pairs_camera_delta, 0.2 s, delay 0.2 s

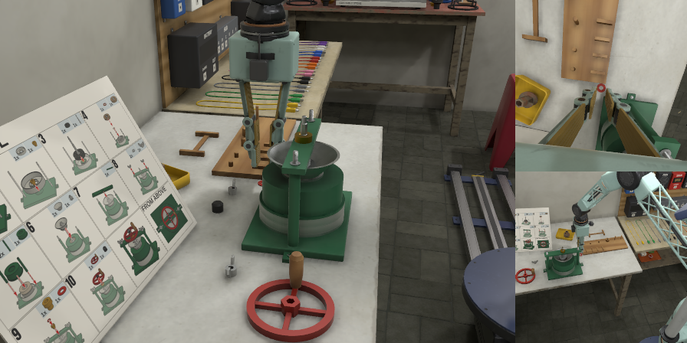R 14 -35 1123, 0 90 43, 98 9 -19, 23. Camera 517, -1 -90 -43

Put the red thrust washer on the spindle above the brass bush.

position x=+0 y=+26 z=+12 rotation rx=+0.0 ry=+0.1 rz=+0.0 grip=+10
